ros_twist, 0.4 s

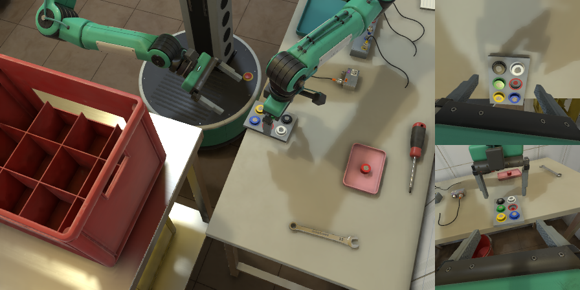R 374 376 69, -3 90 -44, 100 4 1, 110. L 369 528 57, -3 -4 -100, 100 -9 -3, 110. Camera 925 712 1041, -36 -26 -89, -47 88 -7

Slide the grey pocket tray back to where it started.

right_twist: {linear: {x: 0.000, y: 0.000, z: 0.000}, angular: {x: 0.00, y: 0.00, z: 0.00}}
right_gripper: {position: 0.110}
left_twist: {linear: {x: -0.004, y: -0.043, z: -0.003}, angular: {x: 0.06, y: -0.06, z: 0.27}}
left_gripper: {position: 0.110}
